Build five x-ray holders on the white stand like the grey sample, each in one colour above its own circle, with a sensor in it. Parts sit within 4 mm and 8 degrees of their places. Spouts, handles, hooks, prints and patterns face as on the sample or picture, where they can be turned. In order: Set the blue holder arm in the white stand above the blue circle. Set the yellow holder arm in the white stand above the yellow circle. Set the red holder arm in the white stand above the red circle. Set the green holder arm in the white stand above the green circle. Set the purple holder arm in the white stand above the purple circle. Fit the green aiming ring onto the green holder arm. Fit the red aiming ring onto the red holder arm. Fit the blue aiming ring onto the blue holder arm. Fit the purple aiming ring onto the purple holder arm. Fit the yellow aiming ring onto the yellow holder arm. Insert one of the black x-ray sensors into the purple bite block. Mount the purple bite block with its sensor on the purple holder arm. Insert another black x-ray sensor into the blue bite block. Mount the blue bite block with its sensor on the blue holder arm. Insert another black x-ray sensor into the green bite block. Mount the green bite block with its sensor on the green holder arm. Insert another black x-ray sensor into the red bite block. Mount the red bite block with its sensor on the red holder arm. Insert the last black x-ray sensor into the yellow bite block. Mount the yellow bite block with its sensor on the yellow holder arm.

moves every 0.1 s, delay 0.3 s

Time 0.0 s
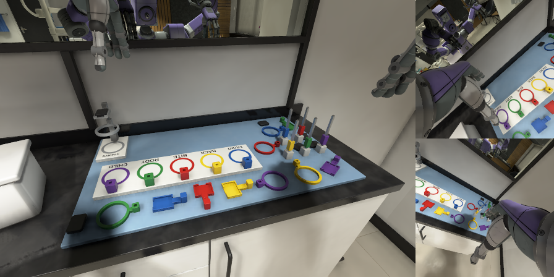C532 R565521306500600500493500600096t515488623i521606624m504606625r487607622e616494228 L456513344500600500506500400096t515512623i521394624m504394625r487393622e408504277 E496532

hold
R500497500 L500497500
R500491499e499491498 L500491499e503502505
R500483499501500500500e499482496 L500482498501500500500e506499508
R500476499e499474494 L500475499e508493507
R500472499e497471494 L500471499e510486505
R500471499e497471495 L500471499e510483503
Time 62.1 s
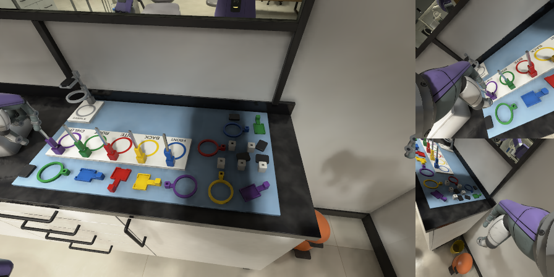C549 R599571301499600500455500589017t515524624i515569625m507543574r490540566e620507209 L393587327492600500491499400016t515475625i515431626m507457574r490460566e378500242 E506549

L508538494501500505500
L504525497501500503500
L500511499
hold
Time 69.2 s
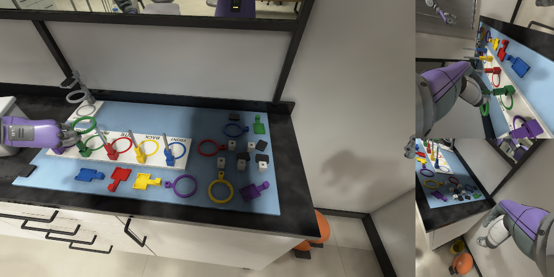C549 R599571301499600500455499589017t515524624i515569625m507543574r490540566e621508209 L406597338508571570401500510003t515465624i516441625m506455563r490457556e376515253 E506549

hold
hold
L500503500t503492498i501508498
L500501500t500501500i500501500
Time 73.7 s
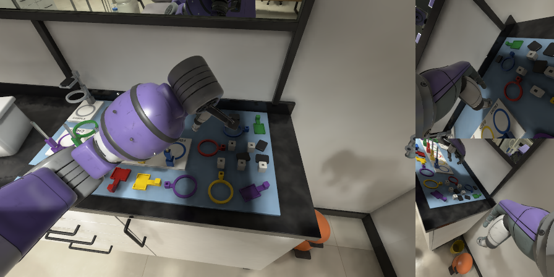C549 R599571301500600500455500589017t515524624i515569625m507544574r490540566e620507209 L499592345472596509470500405016t515475624i515431625m506457574r490460566e444578295 E506549

L508525500500495497500
L501513500
L500505500
hold
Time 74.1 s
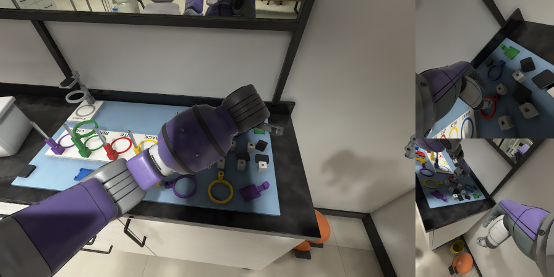C549 R599571301500600500455500589017t515524624i515569625m507544574r490540566e620507209 L513607346479598502492500400016t515475624i515431625m506457574r490460566e455583291 E506549

hold
L499500500
hold
L499500500
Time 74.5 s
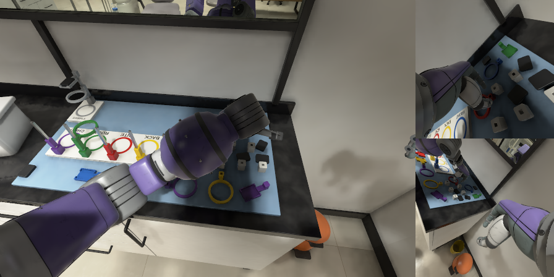C549 R599571301500600500455500589017t515524624i515569625m507544574r490540566e620507209 L513609346480598502492500400016t515475624i515431625m506457574r490460566e455583290 E506549

L499500500
hold
hold
L499508500500500501500i500501500
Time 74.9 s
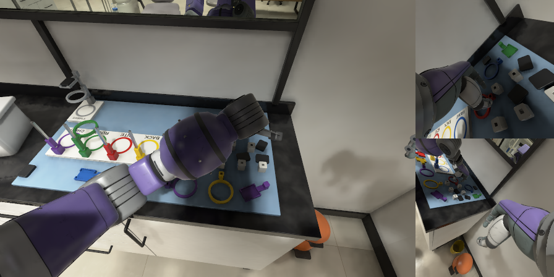C549 R599571301500600500455500589017t515524624i515569625m507544574r490540566e621507209 L513609346480598502492500400016t515475624i515431625m506457574r490460566e455584290 E506549

L498515500t500496500i500505500
L497518500
L497514500t500496500i500505500e495502498
L498508500t500497500i500505500
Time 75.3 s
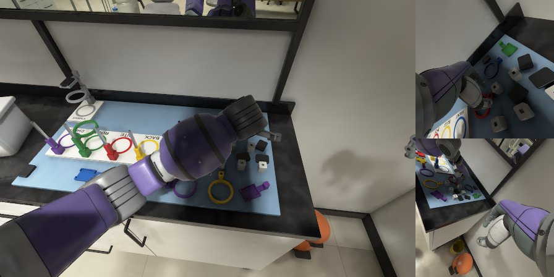C549 R599571301500600500455500589017t515524624i515569625m507543574r490540566e620507209 L512612346479598501492500400015t515475624i515432625m506457574r490460566e454584289 E506549

Lt500497500i500505500
Lt500497500i501506500
Lt500497500i501506500
Lt500496500i501506500
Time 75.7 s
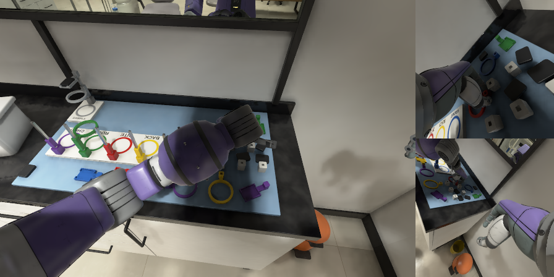C549 R599571301500600500455500589017t515524624i515569625m507544574r490540566e621507209 L511615346479598502492500400008t515470624i515438626m506457574r490460566e453585289 E506549

Lt500497499i500504498
Lt501490497i501510496m500500498r500500498
Lt502484494i503515493m500500497r500500497
Lt502483495i503516494m500500497
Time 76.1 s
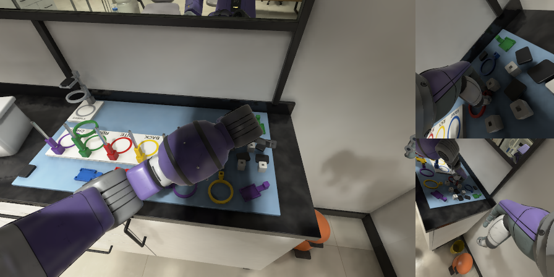C549 R599571301500600500455500589017t515524624i515569625m507544574r490540566e621507209 L511615346479598502492500400004t515469625i516442626m506457574r490460566e453585289 E506549

Lt502483495i503516494m500500497r500500497
Lm500500497r500500497
L501500500m500500497
Lm500500497r500500497
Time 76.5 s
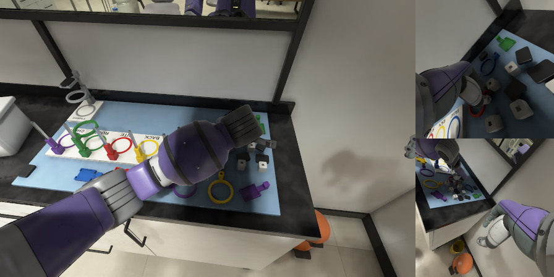C549 R599571301499600500455500589017t515524624i515569625m507544574r490540566e621507209 L511615346479598502492500400003t515467624i517443625m506456571r490460563e453585289 E506549

hold
Li502517493m500500497r500499497
hold
L500497500m500500497r500499498
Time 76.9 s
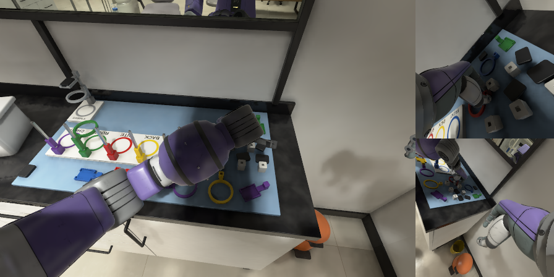C549 R599571301500600500455500589017t515524624i515569625m507543574r490540566e621507209 L512615346479598502492500400003t515467624i517443626m506456567r490460559e453585289 E506549

L500491500
L496479499500502500500
L489466498500506500500m500499499r500499499
L476460497500513500500
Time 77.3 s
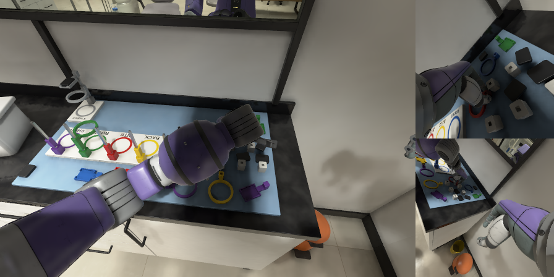C549 R599571301500600500455500589017t515524624i515569625m507544574r490540566e621507209 L512614346479598502492500400003t515467624i516443625m507456564r490458557e453585289 E506549

L461460495500520500500
L450464493500526500500e436488499
L444468492500530500500
L444472492500530500500
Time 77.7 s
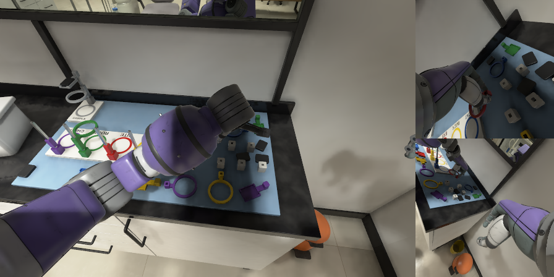C549 R599571301499600500455499589017t515524624i515569625m507544574r490540566e620507209 L503599345480598505476500403003t515467624i516443625m507455563r490457556e443582292 E506549

L442474491499531500500
L442475491499532500500
L440476492499532500500
L440478492499532500500
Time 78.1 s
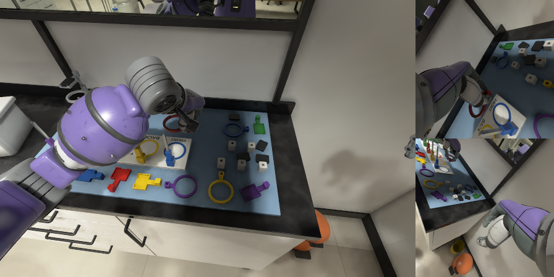C549 R599571301499600500455499589017t515524624i515569625m507543574r490540566e621507209 L483588342483598513443501418003t515467624i516443625m507455563r490457556e421577288 E506549

L439479492499532499500
L439481493499532499500
L441484493500531499500
L443490493500530499500
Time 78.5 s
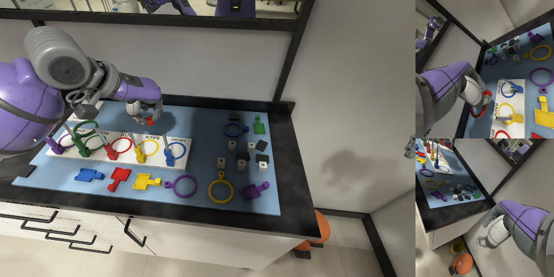C549 R599571301499600500455499589017t515524624i515569625m507544574r490540566e621507209 L456578338491598519410500457003t515467624i516443625m507455563r490457556e391561273 E506549

L449500494499527499500
L463508496499520500500
L480513498499510501500
L493512500499503501500
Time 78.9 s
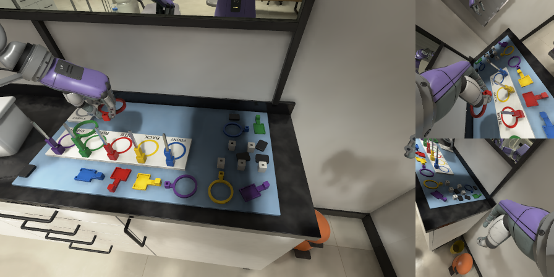C549 R599571301499600500455499589017t515524624i515569625m507543574r490540566e621507209 L434574336501598521400502498003t515467624i516443625m507455563r490457556e383553266 E506549

hold
L500503500
hold
hold
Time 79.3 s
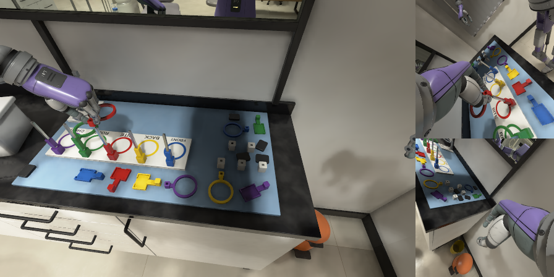C549 R599571301499600500455500589017t515524624i515569625m507544574r490540566e620507209 L429578335503598520400501507003t515467624i516443625m507455563r490457556e383553265 E506549

hold
L499500500502501500500
L499500500504502499500
L498501500505502498500
L499501501504502498500
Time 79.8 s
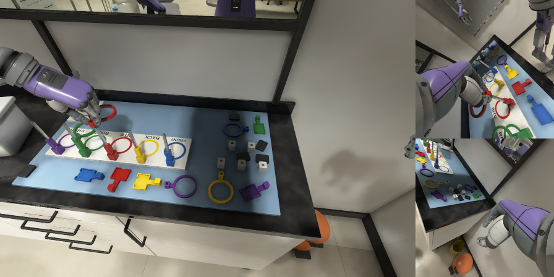C549 R599571301500600500455500589017t515524624i515569625m507544574r490540566e621507209 L429578335502598520400501507003t515467624i516443625m507455563r490457556e383553265 E506549

hold
hold
hold
hold
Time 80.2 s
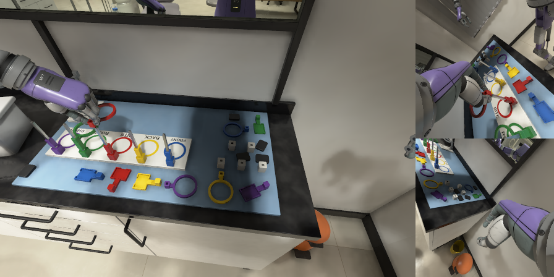C549 R599571301500600500455500589017t515524624i515569625m507544574r490540566e621507209 L429578335505596526401503510003t515467624i516443625m507455563r490457556e382553263 E506549

L500501499
L500502499
L500503500
L500504500
L500505500
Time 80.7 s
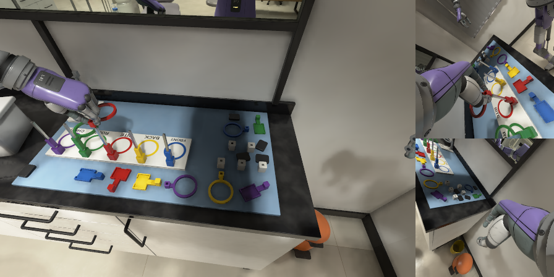C549 R599571301500600500455500589017t515524624i515569625m507544574r490540566e621507209 L429579335505596526401503510003t515467624i516443625m507455563r490457556e382553262 E506549

L500505500
L500505500
L500505500
L500505500
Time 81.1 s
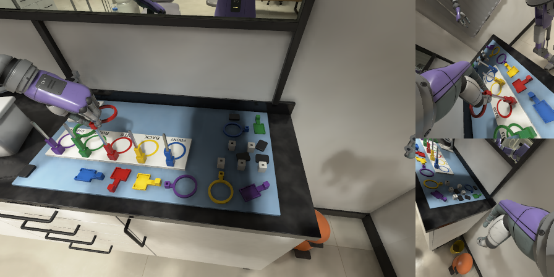C549 R599571301500600500455500589017t515524624i515569625m507543574r490540566e621507209 L429580335505596526401503510003t515467624i516443625m507455563r490457556e382554262 E506549

L500505500
L500504500i503516494r500499500
L500503500
hold
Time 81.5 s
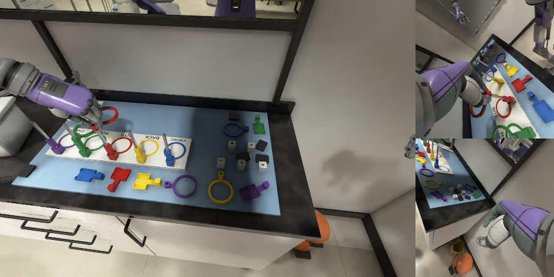C549 R599571301500600500455500589017t515524624i515569625m507544574r490540566e620507209 L429582335505596526401503510003t515467624i516443625m507455563r490457556e382554262 E506549

hold
L500507499507500499500e497503488
L500513499513499499500
L500516497518499499500
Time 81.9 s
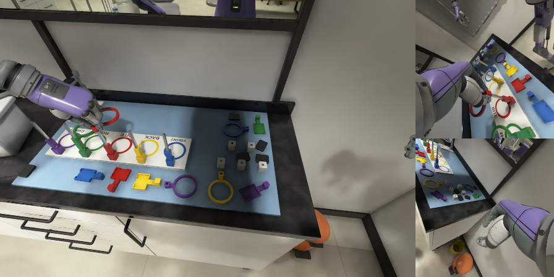C549 R599571301499600500455500589017t515524624i515569625m507544574r490540566e620507209 L429582335505596526401503510003t515467624i517443625m507455563r490456556e382555261 E506549

L500516497520499498500
L500517497521499498500
L500517498521499498500t503483494
L499519497522499498500
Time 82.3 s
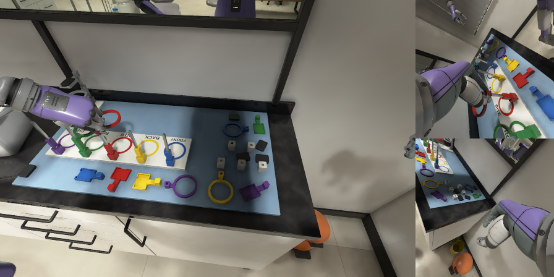C549 R599571301499600500455499589017t515524624i515569625m507544574r490540566e621508209 L429587335507588547400503509003t515467624i517443625m507455563r490456556e380557250 E506549

L499520497520498499500
L499522498514498499500
L500520501
L499517501t505484495i502516494
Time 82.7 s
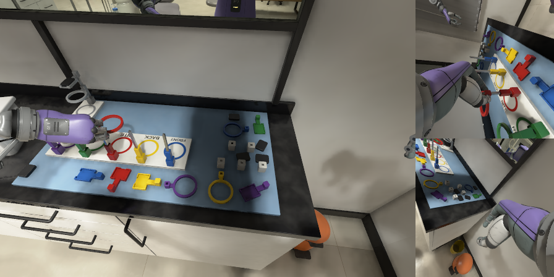C549 R599571301499600500455499589017t515524624i515569625m507544574r490540566e621508209 L429593335508570571400503508003t514467624i517443625m507455563r490456556e385570236 E506549

L500513501
hold
hold
hold
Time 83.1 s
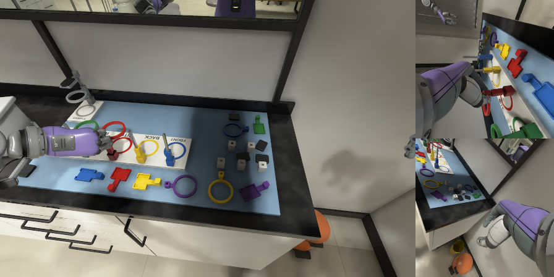C549 R599571301500600500455500589017t515524624i515569625m507544574r490540566e621508209 L429598335508566575400503508003t514467624i516443625m507455563r490456556e388574233 E506549

hold
L499503501t503492498i501508498
L499501501t501500500i500501500
L500500501t500501500i500499500
Lt500502500i500499500
Lt500502500i500498500
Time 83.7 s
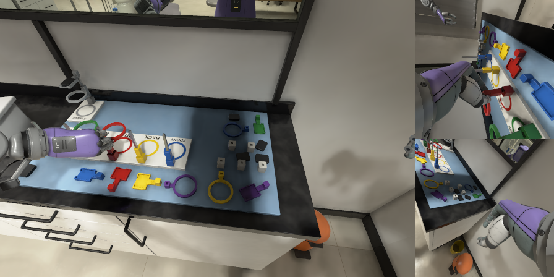C549 R599571301499600500455500589017t515524624i515569625m507543574r490540566e620508209 L429598335508566574400503508004t514468624i516442626m507455563r490456556e388574233 E506549

L500499499t500502500i499497500
L499495495t500506500i499492499m500502503r500502504
L500488489500499500500t501501500i500497499m500503505r500503506
L504474482498496500500t501504500i500494500m500501507r500503507
L511463481495491500500t501502500m500500504r500501505
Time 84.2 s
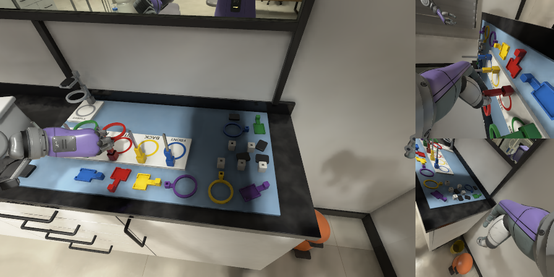C549 R599571301500600500455500589017t515524624i515569625m507543574r490540566e621507209 L429598335508566574400503508009t514471624i515439626m507455563r490457556e387574232 E506549

L526461493491484499500m500500503r500500504e492490513
L539467508489478498500m500500502e495494541
L543474518490477497500m500500502r500500502e497492557
L540481520492479496500m500500502e501489559
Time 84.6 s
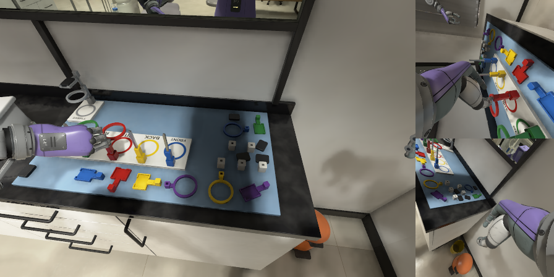C549 R599571301500600500455499589017t515524624i515569625m507544574r490540566e621507209 L431586328501570572400503499015t515475624i515432626m507457570r490460564e385569231 E506549

L537487519493480496500m500500502e513498560
L540490520493480495500e532515565
L549492525493477494500m500499501e555527574
L556494529493475494500m499499501e571525574
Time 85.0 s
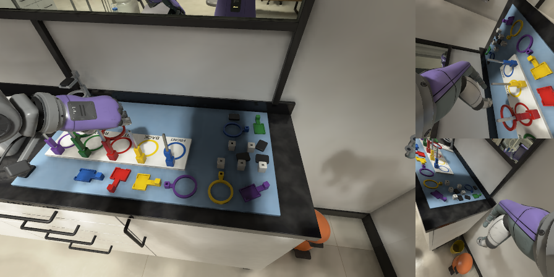C549 R599571301500600500455500589017t515524624i515569625m507544574r490540566e621507209 L447577334483579559405504468015t515475624i515432626m507458572r490460566e386567254 E506549

L561495531493474494500e580516567
L563499530494474493500m500499501
L563504529495474493500
L562509528495475493500
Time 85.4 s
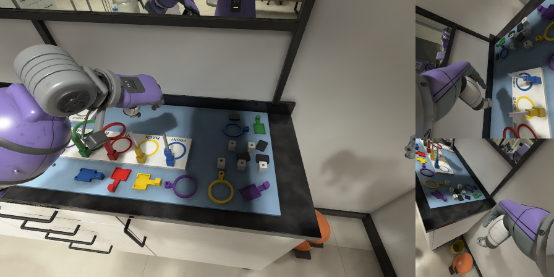C549 R599571301500600500455500589017t515524624i515569625m507544574r490540566e621507209 L467574344472586543422506438016t515475624i515432626m506457573r490460566e412576284 E506549

L562514527495476492500e566491522
L561520525496477492500e553480521
L559525524497478492500e548477517
L557531522497480493500e554483508
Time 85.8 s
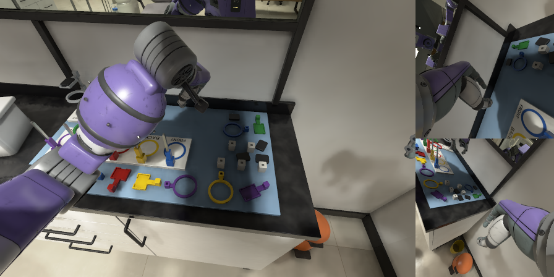C549 R599571301500600500455500589017t515524624i515569625m507544574r490540566e621507209 L493576355468592524450506414016t515475624i515432626m507456574r490460566e443574298 E506549

L555537517497482493500e554487500
L551543512497485493500e547483499
L543547508497488494500e537482499
L532548504496491494500e530486497
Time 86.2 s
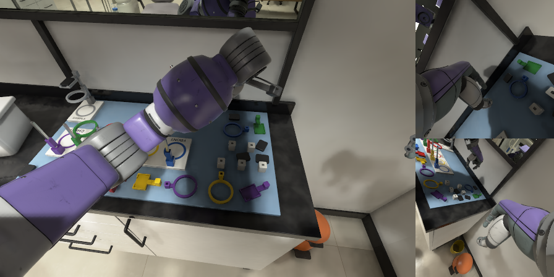C549 R599571301500600500455500589017t515524624i515569625m507544574r490540566e621507209 L517586364472595510479504402016t515475624i515432626m507456574r490460566e465566302 E506549

L518540501e518493497
L507526499498498497500e506497498
L501515499
hold
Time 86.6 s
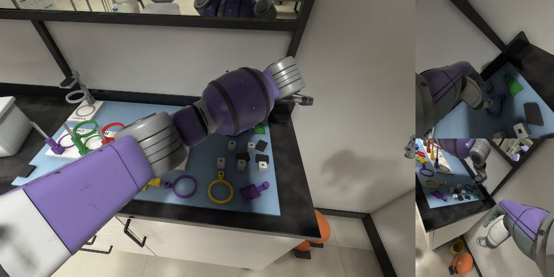C549 R599571301500600500455500589017t515524624i515569625m507544574r490540566e620507209 L534604366477597502495501400016t515475624i515432626m507456574r490460566e479559301 E506549

L500502500
hold
L500503500t500497500i500503500
L498510500500501500500i500505499e496501502
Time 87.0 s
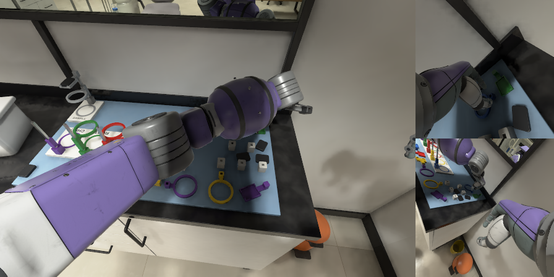C549 R599571301500600500455500589017t515524624i515569625m507544574r490540566e621507209 L535609366479598501497500400016t515475624i515432626m507456574r490460566e479559301 E506549

L497516500t500501500i500502499e495501502
L496517500t500496500i500505500e495501502
L497512500i500503500e497500500
L498507500
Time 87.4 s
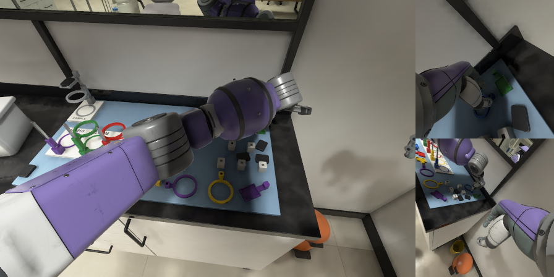C549 R599571301499600500455500589017t515524624i515569625m507544574r490540566e620507209 L534611366479598501496500400012t515473624i515435625m507456574r490460566e478560302 E506549

Lt500496500i500505500
Lt500496500i500504500
hold
Lt500499499
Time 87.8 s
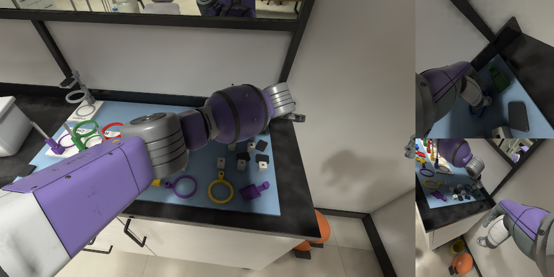C549 R599571301500600500455499589017t515524624i515569625m507544574r490540566e620507209 L533615366479598501496500400008t515470624i516438625m507456574r490460566e478560302 E506549

Lt500493498i501508498m500500498r500500498
Lt501486496i502514495m500500497r500500497
Lt502484495i503516494m500500497
L500498500t502483495i503516494m500500497r500500497
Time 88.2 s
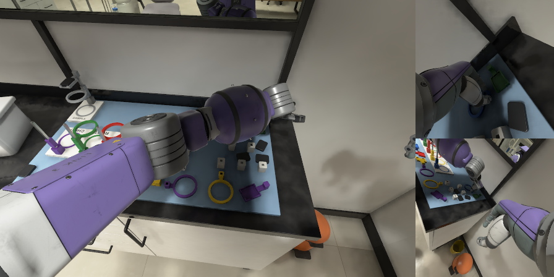C549 R599571301500600500455500589017t515524624i515569625m507544574r490540566e621507209 L533616366479598501496500400004t515468624i516441625m507456574r490460566e478560302 E506549

L499492500500501500500m500500497r500500497e494494505
L495484497500504500500m500500497e482493510
L485476491500512500500m500500497r500500497e459499513
L474471484499520500500
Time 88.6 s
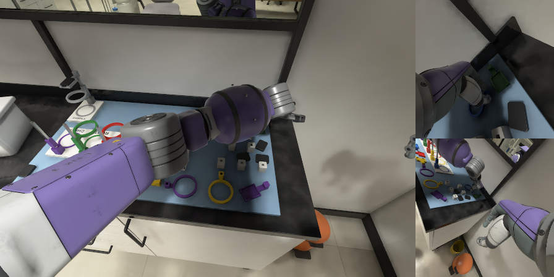C549 R599571301499600500455500589017t515524624i515569625m507544574r490540566e620507209 L533615366479598501495500400002t515466624i516442625m507456570r490460562e477559302 E506549

L464468479499526500500m500500497r500499497
L457465474500532500500
L455466472500534500500m500500497r500499498
L454467471499535500500
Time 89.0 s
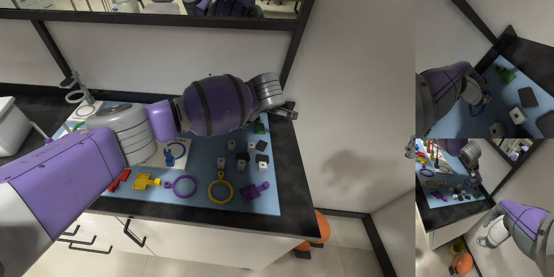C549 R599571301499600500455499589017t515524624i515569625m507544574r490540566e620507209 L524603361480598506471500404002t515466624i516442625m507456567r490459558e455558307 E506549

L454468472499535500500e428479486
L455470473499534500500m500499499r500499499
L454470473500535500500
L454472473499535500500
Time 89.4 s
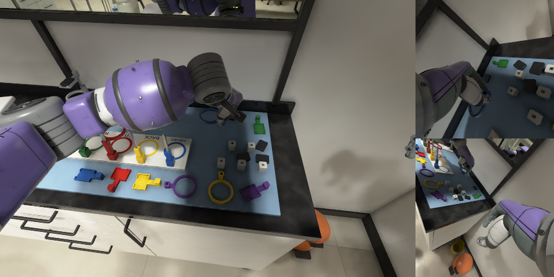C549 R599571301499600500455499589017t515524624i515569625m507544574r490540566e621507209 L506590350485598515430501429002t515466624i516442625m507456564r490458557e424554304 E506549

L455474474499534500500
L454476474499534500500
L458485475499532499500
L463494479499529499500
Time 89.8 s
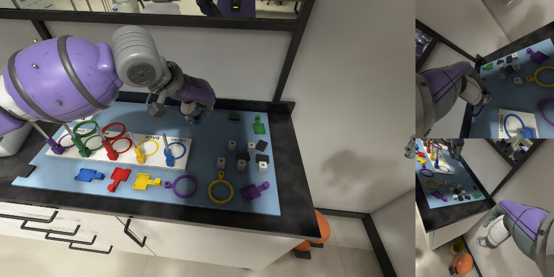C549 R599571301499600500455499589017t515524624i515569625m507544574r490540566e621507209 L487579339494598521405500470003t515466624i516442625m507455563r490457556e401545293 E506549

L475504486499520499500
L488511494499509500500
L497510499500503500500
hold
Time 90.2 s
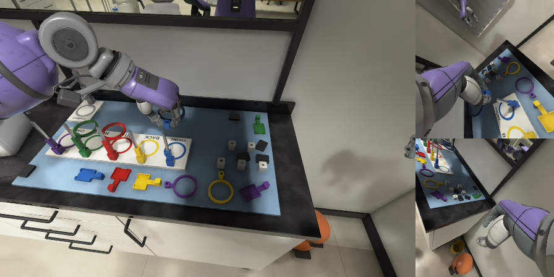C549 R599571301499600500455499589017t515524624i515569625m507544574r490540566e621507209 L473576330503598521400501508003t515466624i516442625m507455563r490457556e390541282 E506549

hold
L499500500
Lt503484495r500499500
L499501501499498500500
L499501502499496500500
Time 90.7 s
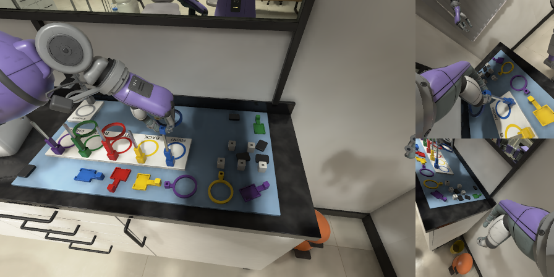C549 R599571301500600500455500589017t515524624i515569625m507544574r490540566e620507209 L472578329503598521401501511003t515466624i516442625m507455563r490457556e389542281 E506549

L499503501
L499504500
L500505500
L500504500
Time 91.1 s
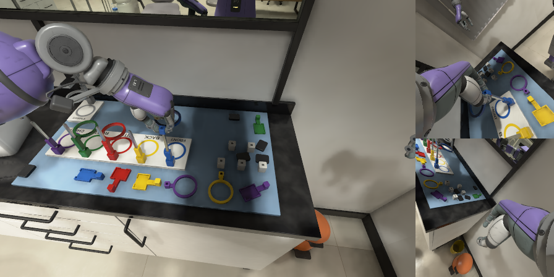C549 R599571301500600500455500589017t515524624i515569625m507544574r490540566e620507209 L472579330503598521400501507003t516466624i516442625m507455563r490457556e389542281 E506549

L500504500
L500504500
L500505500
L500506500
